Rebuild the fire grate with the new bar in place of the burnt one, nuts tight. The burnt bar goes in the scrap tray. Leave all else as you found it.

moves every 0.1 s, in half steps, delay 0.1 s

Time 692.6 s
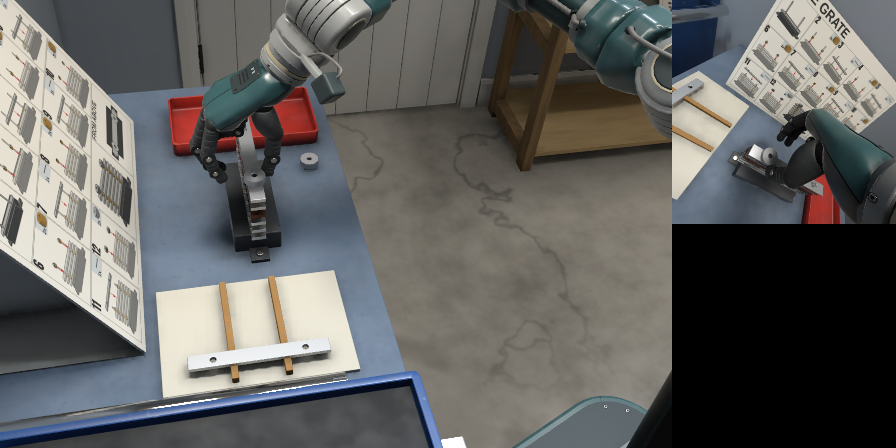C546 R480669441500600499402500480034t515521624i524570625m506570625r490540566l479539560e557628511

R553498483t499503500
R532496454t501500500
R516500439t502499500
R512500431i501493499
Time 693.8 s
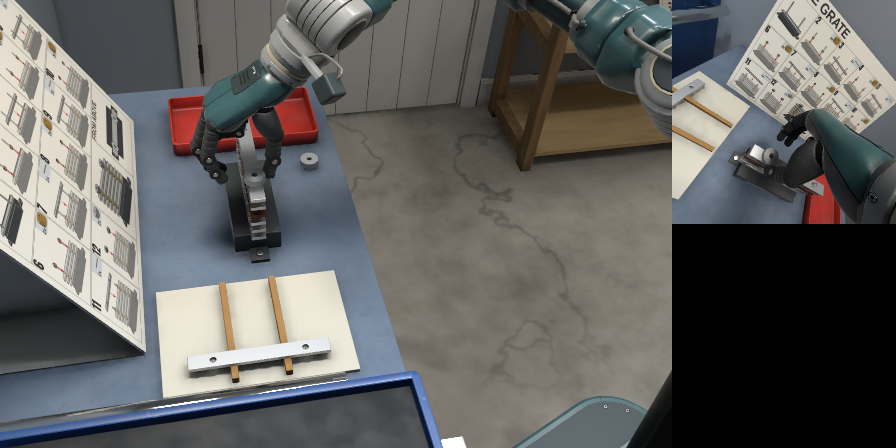C546 R480669441500600499402500480035t517521625i524571625m506570625r490540566l479539560e557628510

R552498484t497503499
R531496453t498501500
R515500436t501500500i500499500
R512502431
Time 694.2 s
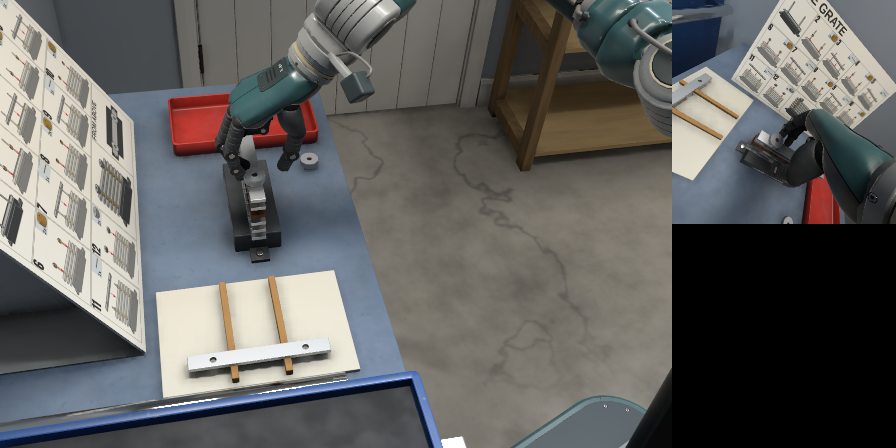C546 R486669436499600499402499480036t514523624i524575626m506573626r490540566l479539560e557629510

R483500450i500493499
R453500477i500498500m501494498
R454500515i500500501m500499499
R475500543i500501500
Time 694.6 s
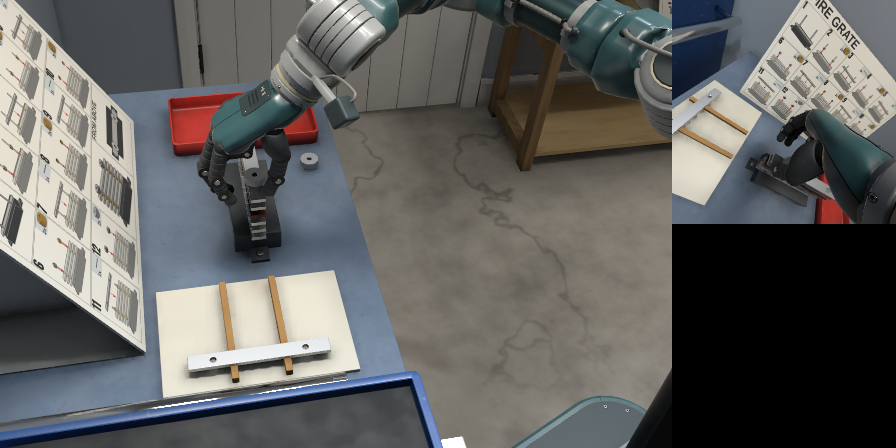C546 R479669430500600499402500479031t515523624i524570625m506570625r490540566l479539560e549636504

R490496560m500501501
R497496563t493501500
R522498554t489504499
R549500527t491510499
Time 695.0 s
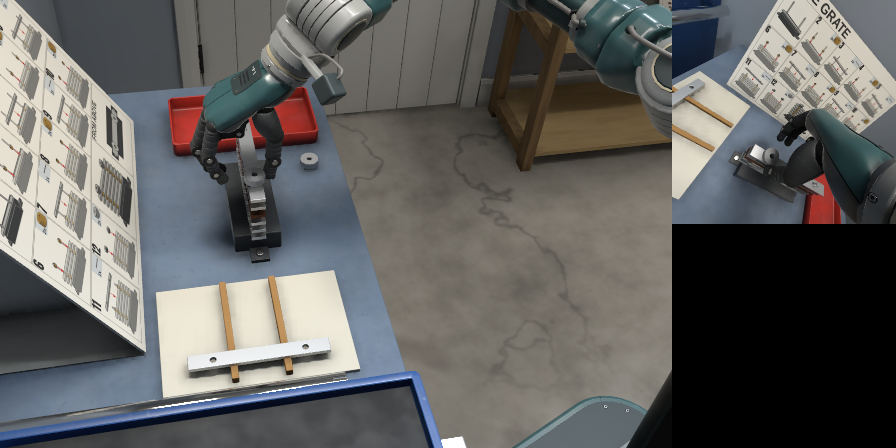C546 R480669441500600499402500480035t517521625i524570625m506571626r490540566l479539560e557628511

R552498484t497503500
R533496453t499501500
R515498436
R511500433
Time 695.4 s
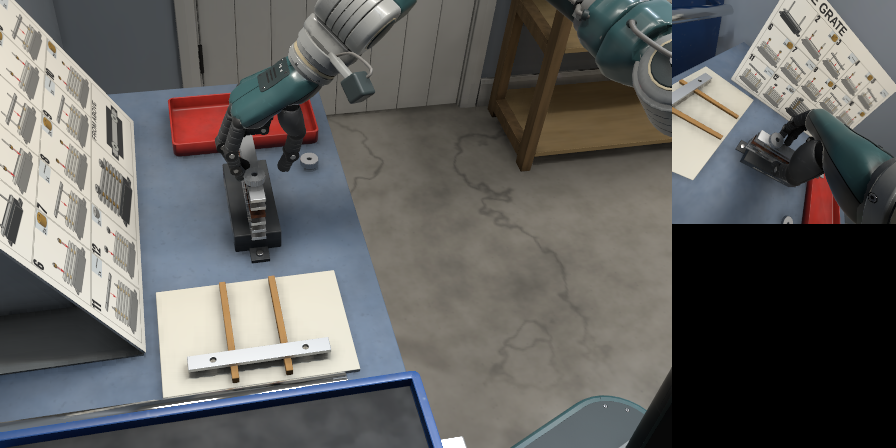C546 R486669436499600499402499480036t515524624i524576626m506574626r490540566l479539560e557628510

R483500450i500493500
R454500475i500498500m500494498
R452500514i500500501m500498499
R475500543i500501500
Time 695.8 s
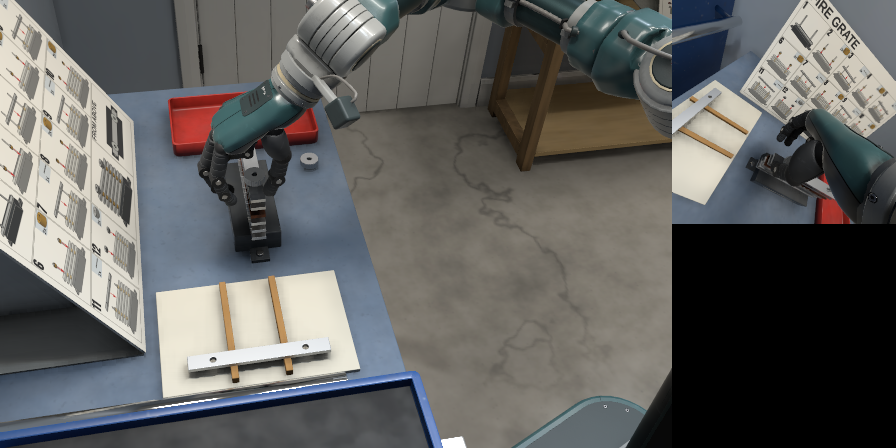C546 R479669430500600499402500479031t515524624i524570625m506570625r490540566l479539560e549636504

R490496560
R496498565t493501500
R522498554t490504500
R550498530t491510499
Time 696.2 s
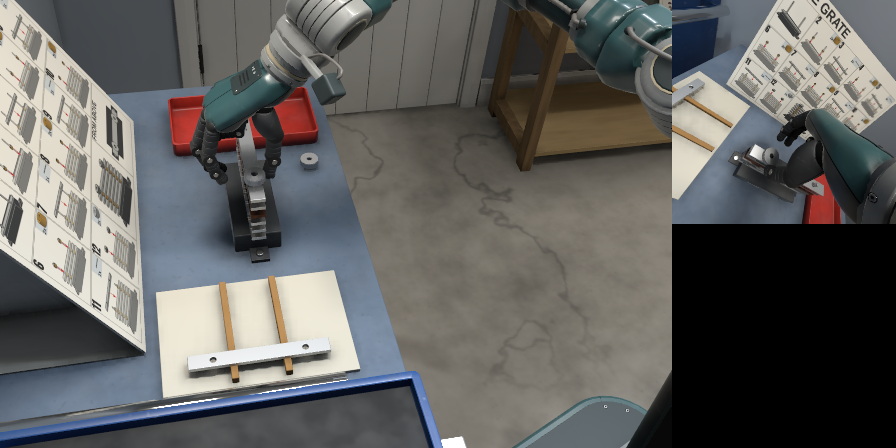C546 R480669441500600499402500480034t517521625i524570625m506570625r490540566l479539560e558627511

R548498506t497503499
R524498498t499501500
hold
hold
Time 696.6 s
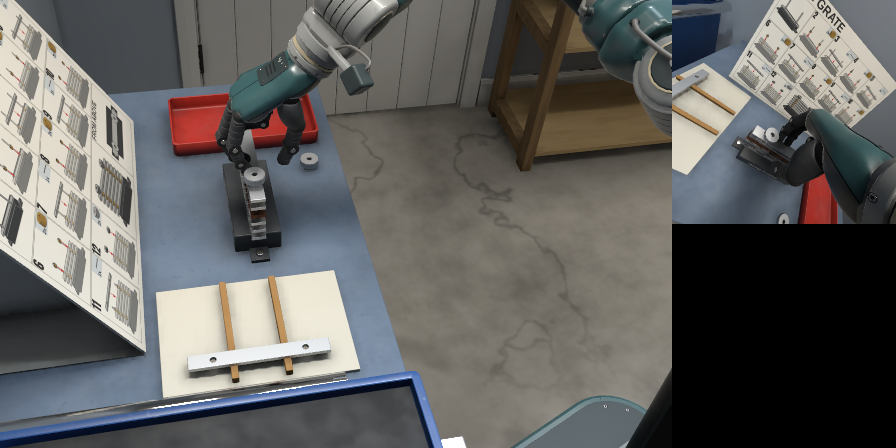C546 R486669442500600499402499479032t515524624i524570625m506570625r490540566l479539560e562623513

R505498476
R512496451
R515498434
R514500432i501494499
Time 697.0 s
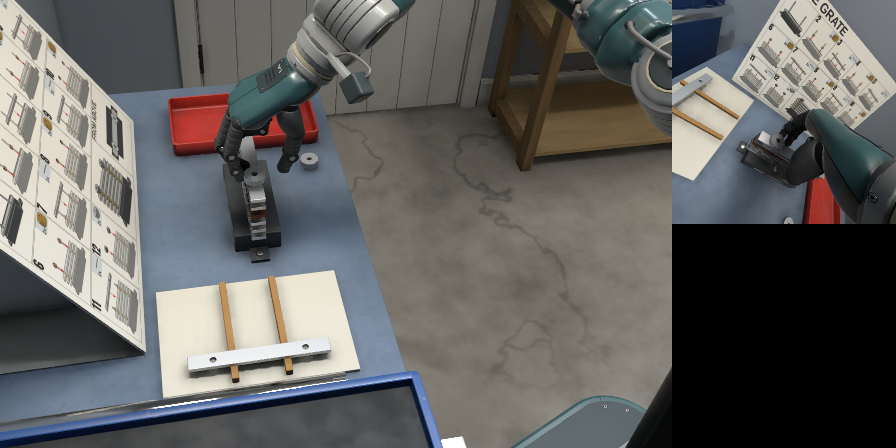C546 R486669436499600499402499480036t515523625i524575626m506573626r490540566l479539560e557628510

R484500448i500493499
R454500475i500498500
R452500514i499500500
R473498545i500501500
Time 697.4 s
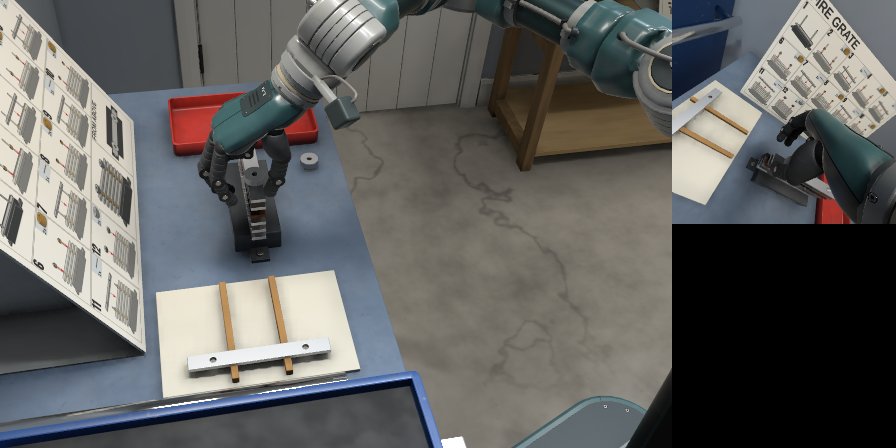C546 R479669430500600499402500479031t515523625i524569625m506570625r490540566l479539560e549637504

R490496560
R497496563
R523498553
R549498527t491510498e554446528
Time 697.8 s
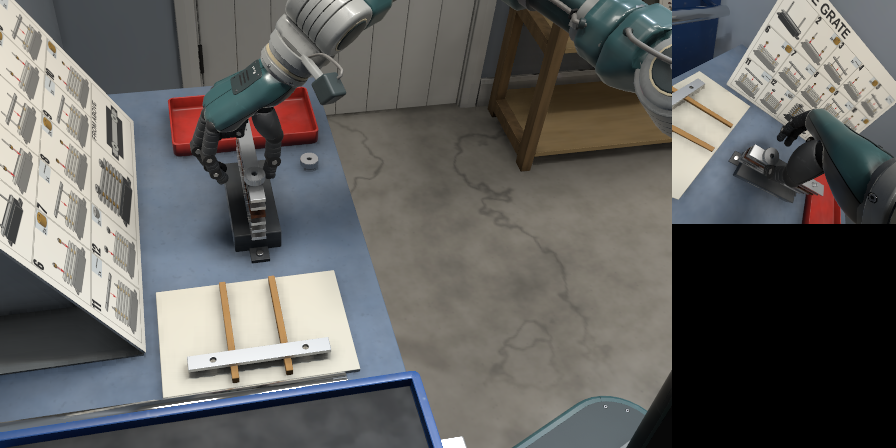C546 R480669441500600499402500480034t517521625i524570625m506570625r490540566l479539560e558627510

R552496484t497503499e523482513
R533496453t499500500
R517500438t501499500
R512502431
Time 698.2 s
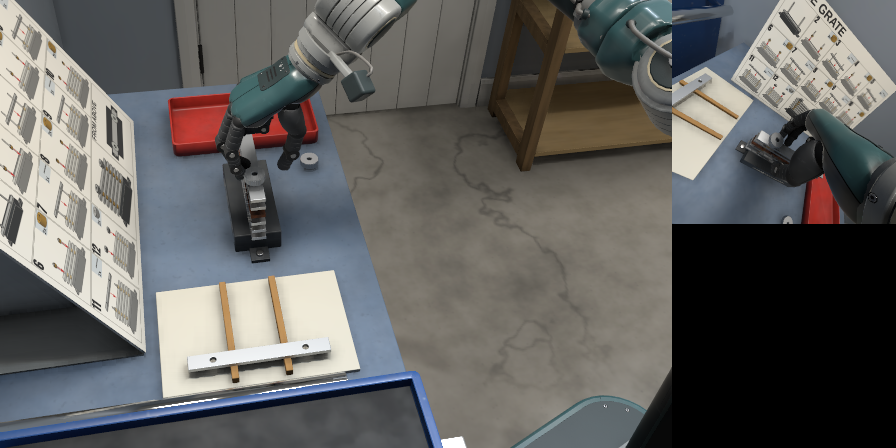C546 R486669436499600499402499480036t514523624i524576626m506573626r490540566l479539560e557628510

R484500448t501500500i500492499
R454500475i500498500
R452500514
R473500542i500501500
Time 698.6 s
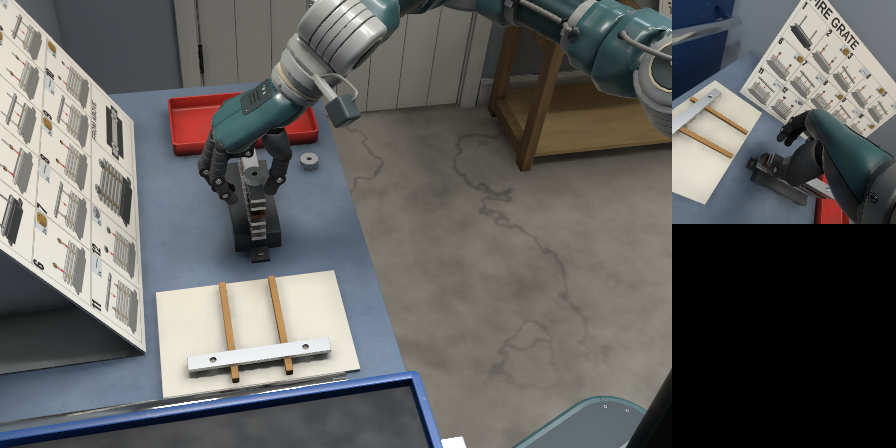C546 R480669430500600499402500479032t515523624i524569625m506570625r490540566l479539560e549636504

R491496558
R497496563
R522498554
R551500526t491510498
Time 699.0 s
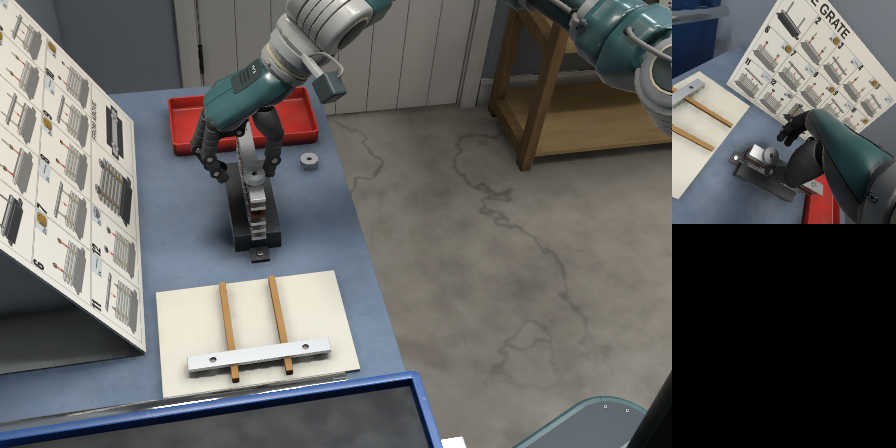C546 R480669441500600499402500480034t516521625i524570625m506570625r490540566l479539560e558627511

R553498483t498503499
R531496453t500501500
R515498436t501499501
R512500431
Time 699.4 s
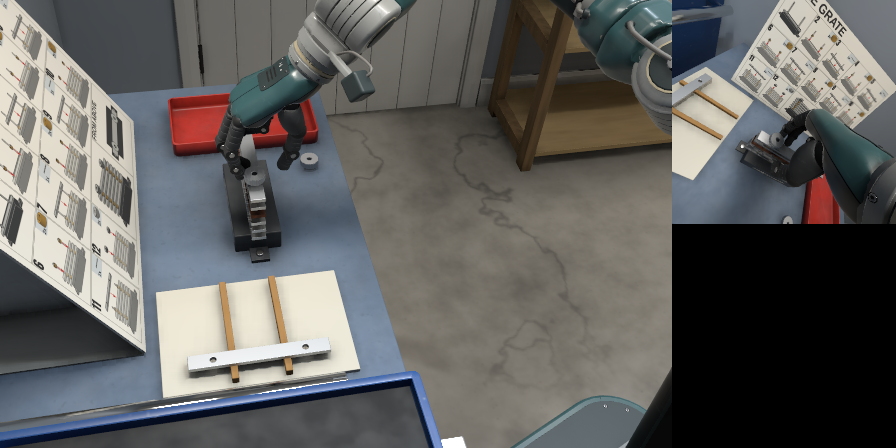C546 R486668436499600499402499480035t514524624i524576626m506573626r490540566l479539560e557627510

R484500448t501499500i500493499
R454500475i500498500
R452500514i500500501
R475498543i500501500
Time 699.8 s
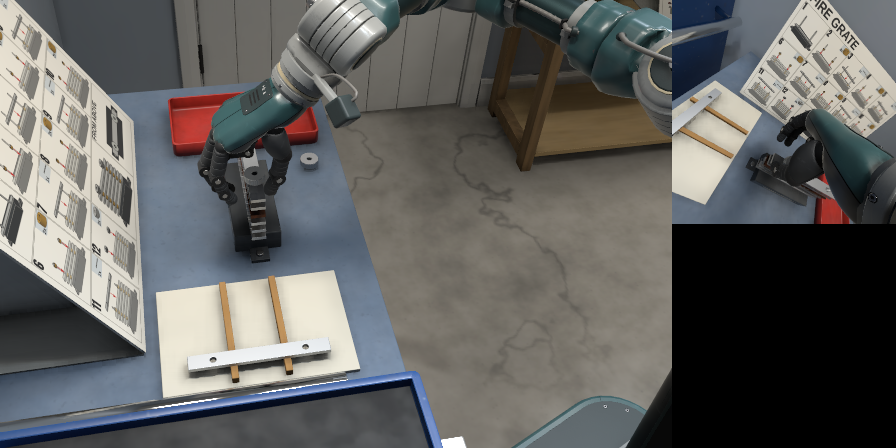C546 R479669430500600499402500479032t515523624i524570625m506570625r490540566l479539560e549637504

R490496560
R497496563t493501500
R520498553t488506500
R550500530t491510499
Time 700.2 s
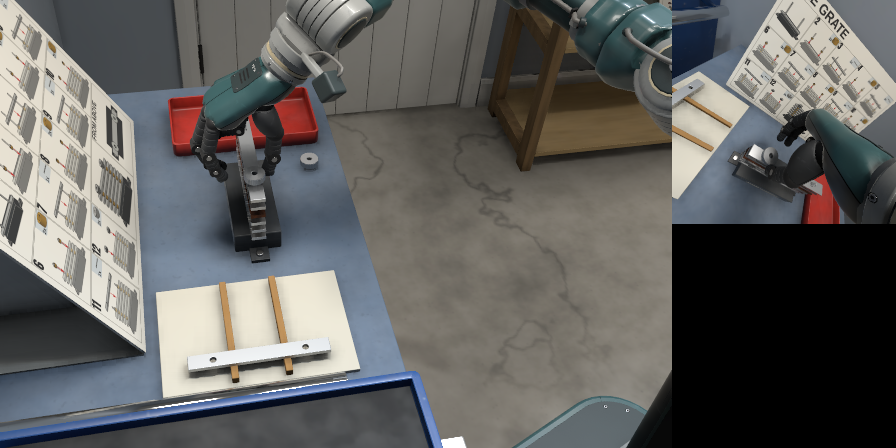C546 R480669441500600499402500480034t516521625i524570625m506570625r490540566l479539560e558626510

R550498507t498503499
Rt501500500
Rt502499500
hold
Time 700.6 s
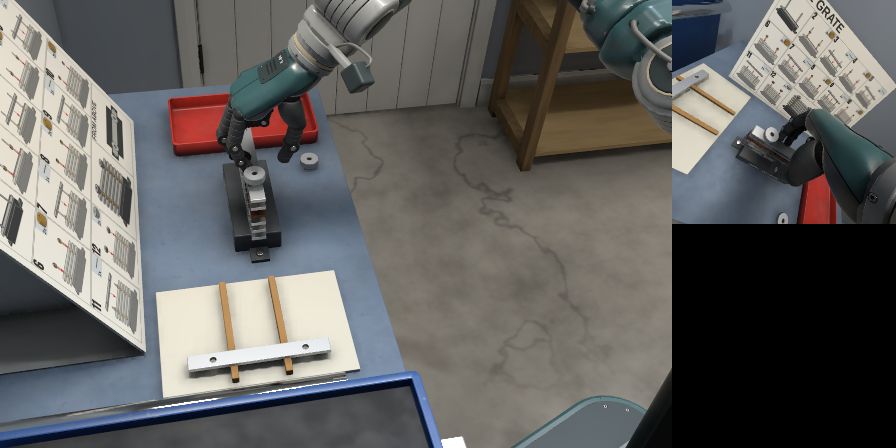C546 R486669442500600499402499479032t515524624i524570625m506570625r490540566l479539560e563621513

R504498495
R507496475
R511496453
R515498436
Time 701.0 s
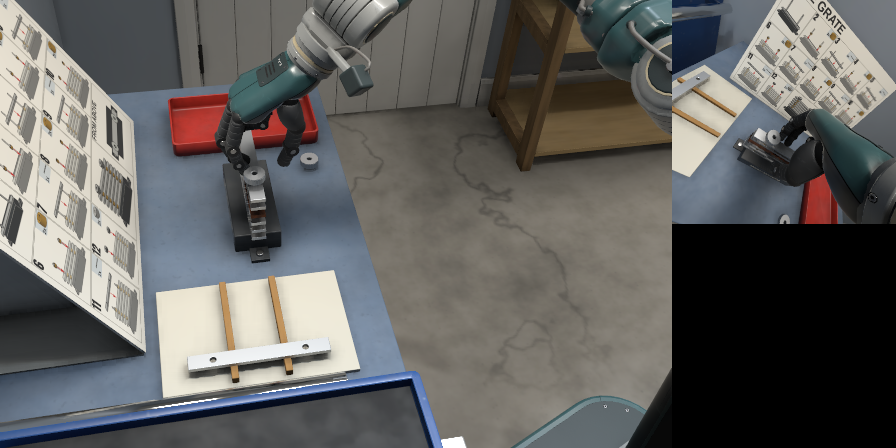C546 R486668439499600499402499480034t515523624i523576626m506570625r490540566l479539560e559624511

R514500432i501494500
R485502451i500494500
R451502478i500499500m500495499
R451500515m500499500
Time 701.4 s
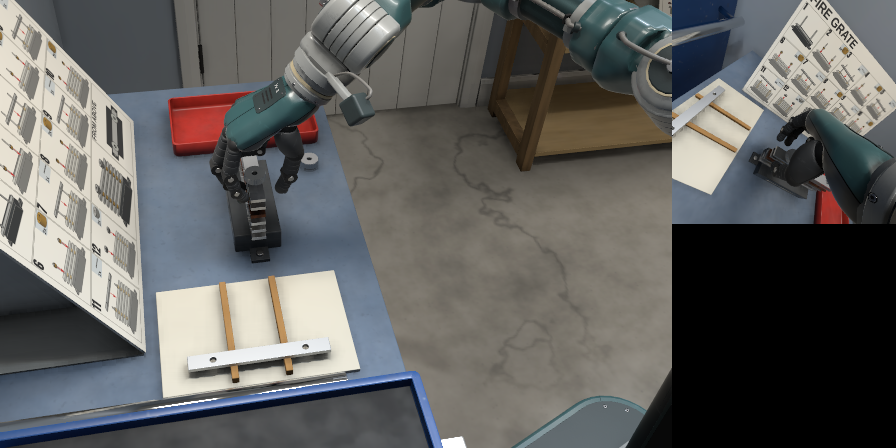C546 R482668429500600499402499479031t515523624i524569625m506570625r490540566l479539560e549637504

R477498540500502500500
R514494538499516502500m500501500
R531494526500528503500
R524496511502522501500t492504499
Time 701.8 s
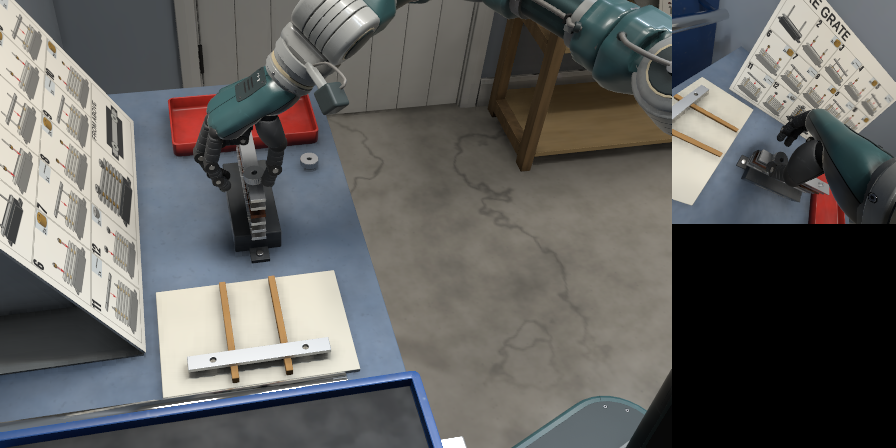C546 R482668435499600498401499489034t517522624i524570625m506570625r490540566l479539560e553632508

R512498501500508500500t497502500
Rt500501500
Rt501500500
hold
